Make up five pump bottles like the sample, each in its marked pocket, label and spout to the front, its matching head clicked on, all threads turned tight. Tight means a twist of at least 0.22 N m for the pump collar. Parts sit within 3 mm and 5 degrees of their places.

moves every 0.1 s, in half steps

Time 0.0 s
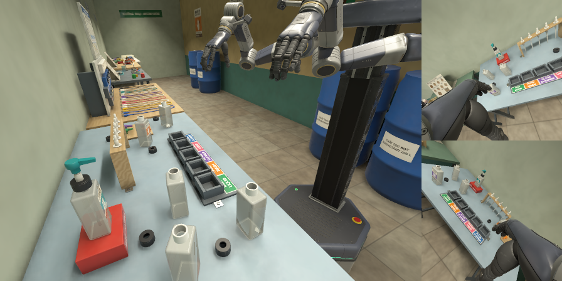C528 R508526473500600500425500434096t515488623i521606624m504606625r487607622l472604602e553526542 L551520386500600500575500566096t515512623i521394624m504394625r487393622l472396602e608522443

R504498499 L504498499
hold
L501490496499498504500
R503498501 L499478490499498509500e493500485
L497466482498498513500e490504474
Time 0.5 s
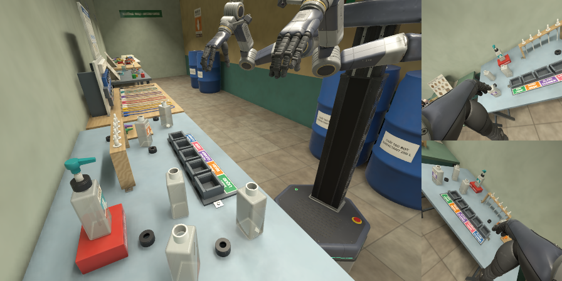C528 R508526473500600500425500434096t515488623i521606624m504606625r487607622l472604602e553526542 L551519385498600500575502567096t515512623i521394624m504394625r487393622l472396602e608522442

L497454476497496518500e487504466
L496442472497496524500e485500459
L497430470496496526500e484502448
L499420469494496529500e483500438
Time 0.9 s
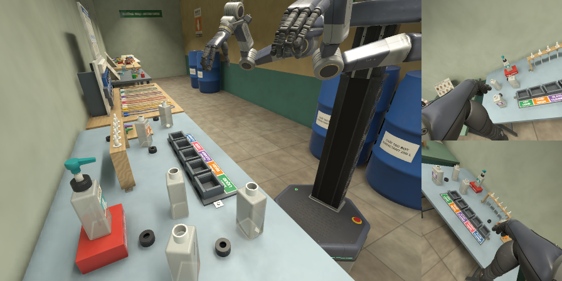C528 R508526473500600500425500434096t515488623i521606624m504606625r487607622l472604602e553526542 L549506379481598496571516568096t515512623i521394624m504394625r487393622l472396602e604522433

L499412471493498531500e484500429
L501408477489500533500e487498424
L503408484489502531500e491498417
L505414494488506529500e495496409
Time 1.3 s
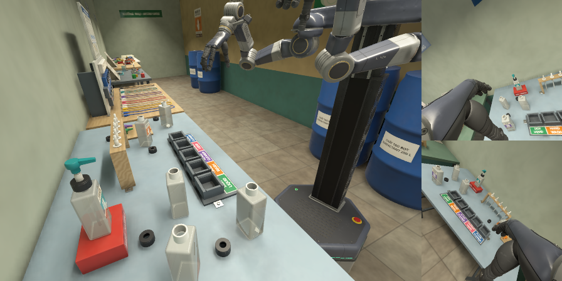C528 R508526473500600500425500434096t515488623i521606624m504606625r487607622l472604602e553526542 L547486374460591489565537567096t515512623i521394624m504394625r487393622l472396602e602521417

L507422502487508525500e501494403
L507436510485510519500e509494401
L505456517485512513500e517492398
L503480522487514504500e524492401
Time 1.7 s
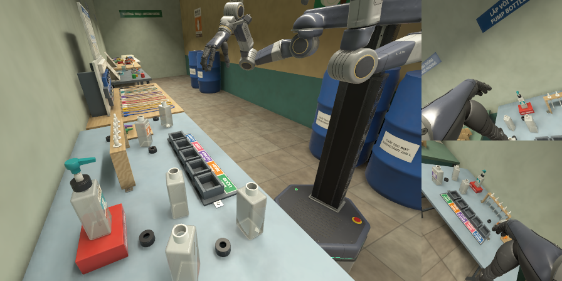C528 R508526473500600500425500434096t515488623i521606624m504606625r487607622l472604602e553526542 L547472375446582482563553557096t515512623i521394624m504394625r487393622l472396602e603520395

L501502523489514497500e532488400
L501524523493512490500e537484405
L501544523497510484500e545482409
L502560518504508480500e548482418
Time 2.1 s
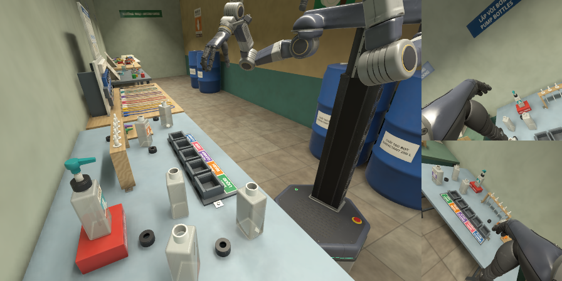C528 R508526473500600500425500434096t515488623i521606624m504606625r487607622l472604602e553526542 L547477380451585481571552548096t515512623i521394624m504394625r487393622l472396602e611516374

L505574511509504476500e550478426
L511584503512500471500e547478437
L519586494514496471500e546478446
L525588486514492471500e547478450
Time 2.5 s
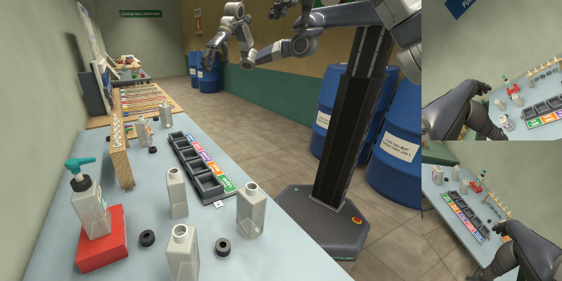C528 R508526473500600500425500434096t515488623i521606624m504606625r487607622l472604602e553526542 L549495381469594487579533551096t515512623i521394624m504394625r487393622l472396602e622512360

L531584480514490471500e545480455
Re500498500 L535576477514488472500e541482464
L535566479513486475500e537482472
L533556479510486478500e531484478
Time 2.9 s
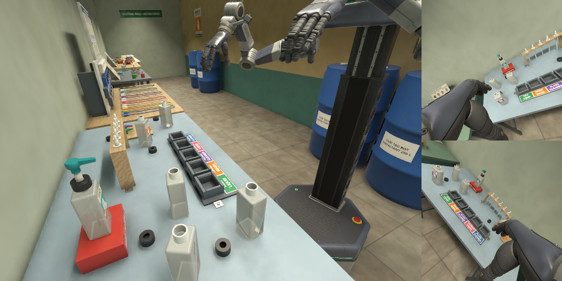C528 R508526473500600500425500434096t515488623i521606624m504606625r487607622l472604602e553526542 L556513377490599495579511561096t515512623i521394624m504394625r487393622l472396602e632507352

L528544483509490482500e522492485
L521530487507492487500e517494488
L515518493e512498492
L508504498501498497500e507494496
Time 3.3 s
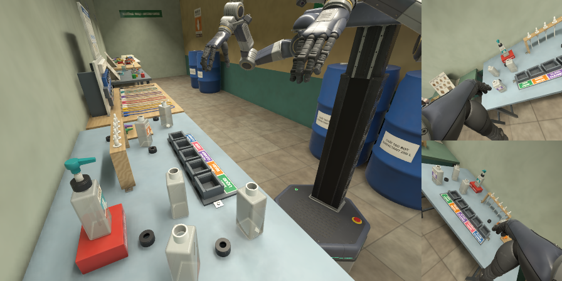C528 R508526473500600500425500434096t515488623i521606624m504606625r487607622l472604602e553526542 L561520375500600500575501566096t515512623i521394624m504394625r487393622l472396602e636506349

L504500501e500498500
hold
hold
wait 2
L504498499
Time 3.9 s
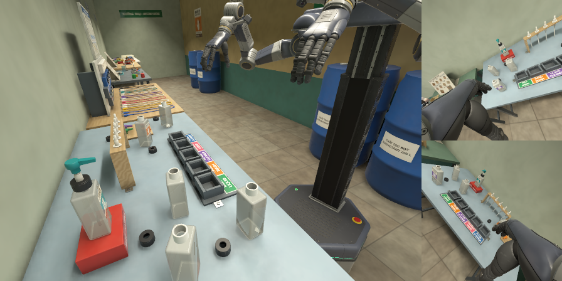C528 R508526473500600500425500434096t515488623i521606624m504606625r487607622l472604602e553526542 L561520375500600500575500566096t515512623i521394624m504394625r487393622l472396602e636506349

L506498500
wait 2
L504498499
hold
R504496499 L504496499
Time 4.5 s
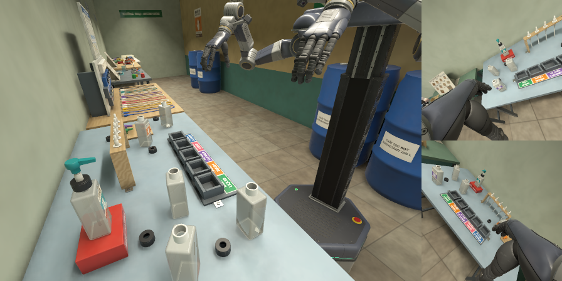C528 R508526473500600500425500434096t515488623i521606624m504606625r487607622l472604602e553526542 L561520375500600500575500566096t515512623i521394624m504394625r487393622l472396602e636506349

R504484499e497488499 L502486499e500486500
R504468501e497472499 L503468501e498470501
R503454501e497458497 L504454501e498460501
R504446501e495450497 L504446501e496454501
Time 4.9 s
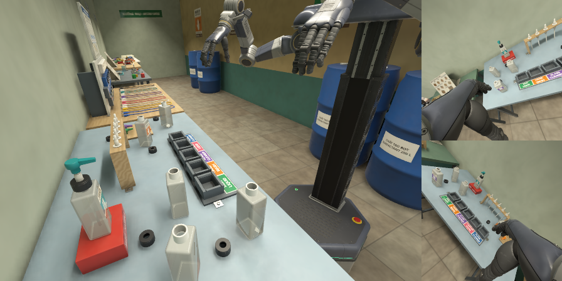C528 R508520473500600500425500434096t515488623i521606624m504606625r487607622l472604602e553521542 L561514375500600500575500566096t515512623i521394624m504394625r487393622l472396602e636500349

R504452499e497456497 L504454499e498458501
R504456499e497458499 L504458499e500458500
R502462499e499462498 L502462499e500462500
R502464499e502464499 L503464501e500464500
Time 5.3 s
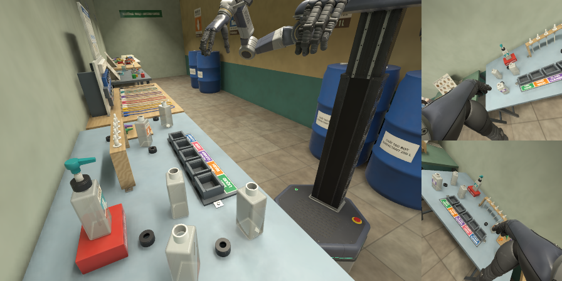C528 R508510473500600500425500434096t515488623i521606624m504606625r487607622l472604602e553511542 L561504374500600500575500566096t515512623i521394624m504394625r487393622l472396602e636490349

R504474499e504472501 L504474501e501472497
hold
hold
hold
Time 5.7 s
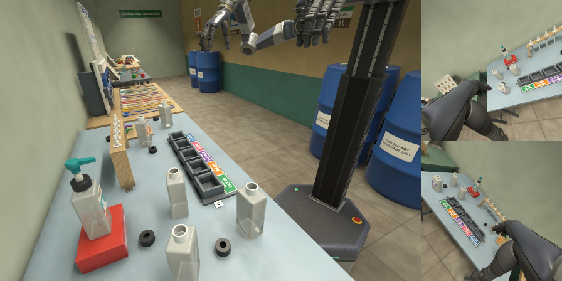C528 R508507473500600500425500434096t515488623i521606624m504606625r487607622l472604602e554508542 L562501375500600500575500566096t515512623i521394624m504394625r487393622l472396602e636487349

hold
hold
B501499500
B503495500
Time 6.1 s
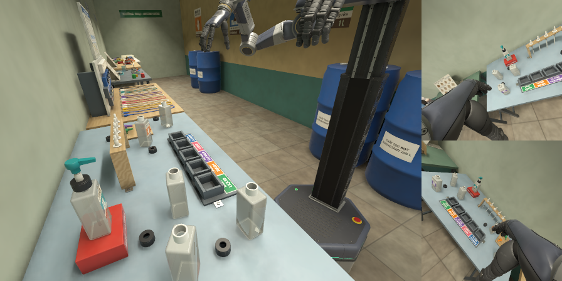C528 R508507473500600500425500434096t515488623i521606624m504606625r487607622l472604602e553508542 L561501374500600500575500566096t515512623i521394624m504394625r487393622l472396602e636487349

B508488499
B514481498
B519473497
B523466497
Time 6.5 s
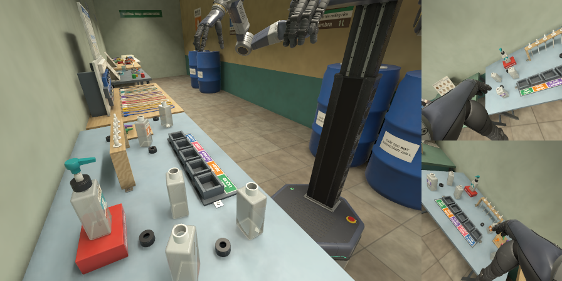C528 R502506475500600500425500434096t515488623i521606624m504606625r487607622l472604602e544507545 L555501376500600500575500566096t515512623i521394624m504394625r487393622l472396602e626487351

B528460497
B531456496
B534451496
B536448496
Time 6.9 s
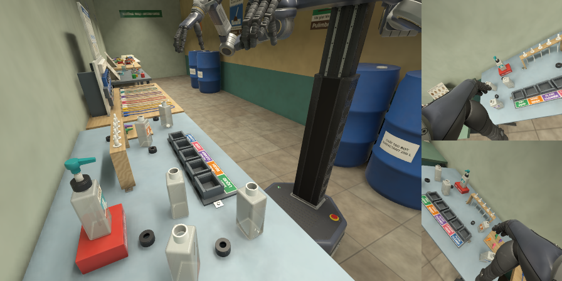C528 R477507483500600500424500435096t515488623i521606624m504606625r487607622l472604602e523507552 L528501384500600500576500565096t515512623i521394624m504394625r487393622l472396602e602487357

B538445495
B539443495
B540443495
B539444495
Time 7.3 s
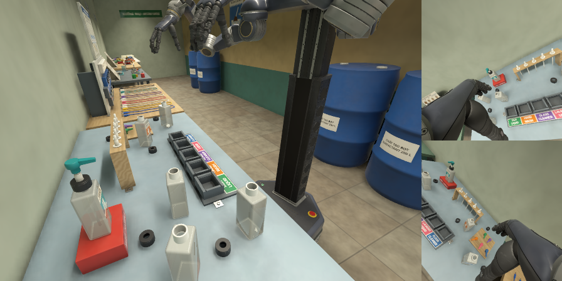C528 R451507492500600500423500436096t515488623i521606624m504606625r487607622l472604602e495508561 L502501392500600500577500564096t515512623i521394624m504394625r487393622l472396602e572487365

B538445495
B536448496
B534452496
B531456496
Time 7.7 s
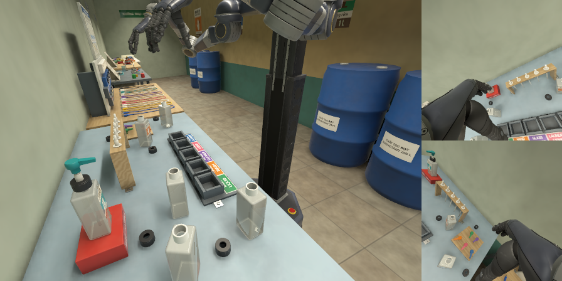C528 R421507503501600500422500437096t515488623i521606624m504606625r487607622l472604602e470507570 L470501402500600500578500563096t515512623i521394624m504394625r487393622l472396602e544487373

B527461496
B523467497
B518474498
B513481499
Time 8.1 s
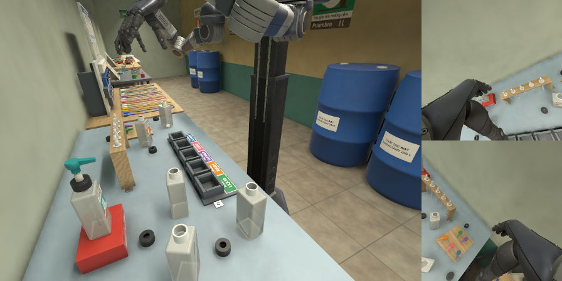C528 R404507510501600500422500438096t515488623i521606624m504606625r487607622l472604602e453507576 L452501408501600500578500562096t515512623i521394624m504394625r487393622l472396602e525487378

B508489499
hold
hold
hold
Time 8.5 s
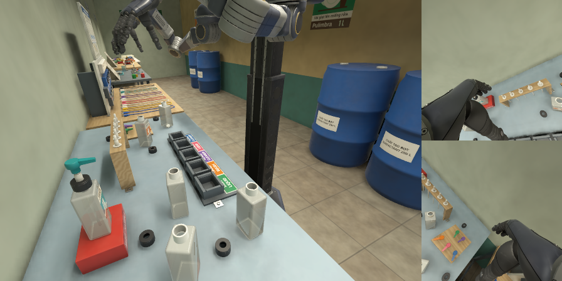C528 R401507511500600500422500438096t515488623i521606624m504606625r487607622l472604602e450507577 L448501409500600500579500562096t515512623i521394624m504394625r487393622l472396602e522487379

hold
hold
hold
hold
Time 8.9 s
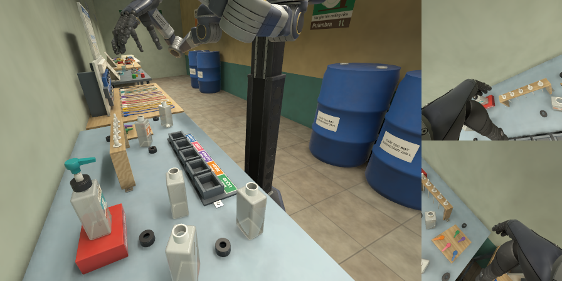C528 R401507511500600500422500438096t515488623i521606624m504606625r487607622l472604602e450508577 L448501409500600500579500562096t515512623i521394624m504394625r487393622l472396602e522487379

hold
hold
hold
Li501500500r500511501l500502501
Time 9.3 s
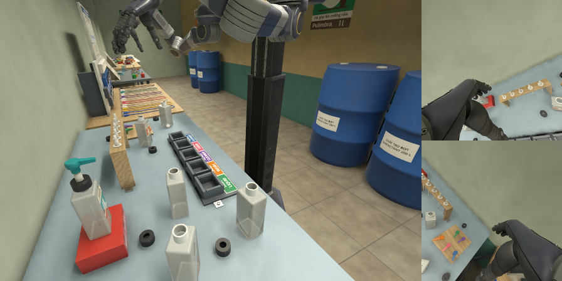C528 R401507510500600500422500438096t515488623i521606624m504606625r487607622l472604602e450507577 L449501409500600500579500562096t515512623i521394624m504394625r487393622l472396602e522487379

Li502500500m501500500r500542494l502524507
Li502500500m502500500r502563467l506554496
Lr503550448l507560468
Ll505537455
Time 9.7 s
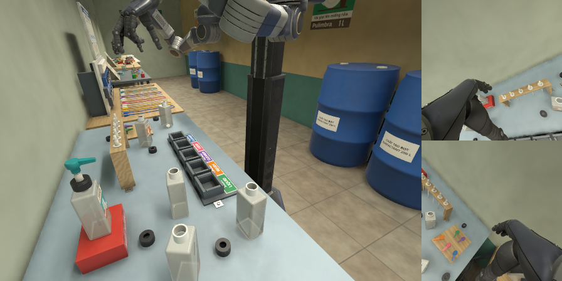C528 R401507511500600500422500438096t515488623i521606624m504606625r487607622l472604602e450507577 L449501409500600500579500562096t515512623i523395624m505394625r488451601l476439605e522487379

Ll501510465
Ll500500486
Lr500499495l500499494
hold
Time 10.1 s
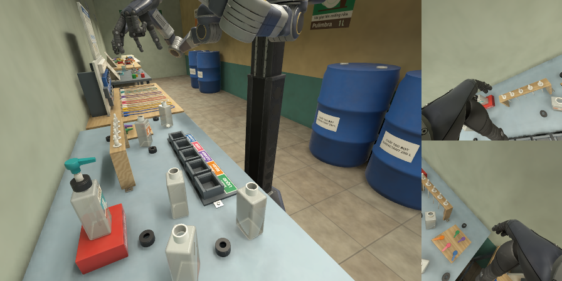C528 R401507510500600500422500438096t515488623i521606624m504606625r487607622l472604602e450507577 L449501409500600500579500562096t515512623i523394624m506394625r490461569l479461562e522487379

Ri501500500r500489501l500498501
Ri502500500m501500500r500458494l502476507
Ri502500500m502500500r502437467l506446496
Rm502500500r503450448l507440468
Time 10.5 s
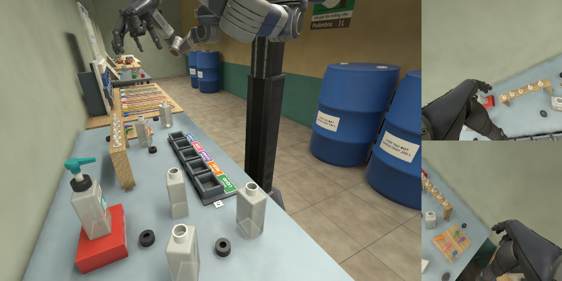C528 R401507510500600500422500438096t515488623i523605624m505606625r488561613l474575609e450507577 L449501409500600500579500562096t515512623i523394624m506394625r490460566l479461560e522487379

Rl505463455
Rl501490465
Rl500500486
Rt500501500m500499500r500501495l500501494
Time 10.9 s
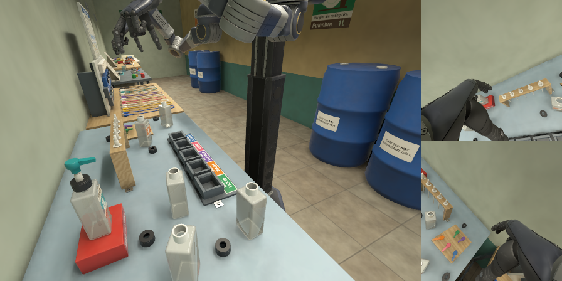C528 R401507510500600500422500438096t515488623i523606624m506606625r490539571l478539563e450507577 L449501409500600500579500562096t515512623i523394624m506394625r490460566l479461560e522487379

R508508498500492500500 L510504493e510500493
R517522495500480500500i500498501 L519514481t500499500i501502501m500501500e530496480
R532544488500460500500t500502501i500497501m500497500 L536528462500502500500t500497501i500504501m500502500e554504466
R548566481500438500500t500503501m500499500 L554542444500504500500t500491502i500507502m500505500r500500498l500500498
